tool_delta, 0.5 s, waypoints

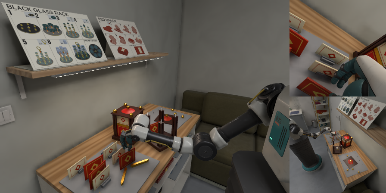R -100 591 792, 1 100 0, -72 0 70, 16, tips 15 31 124, 24 62 126, 6 62 125, -10 40 66, -21 39 59. Base. Camera 724, 0 33 94, 100 0 0

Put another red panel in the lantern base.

R505499511500500500500t499501500i500499500m499500500l500500500 B500500500
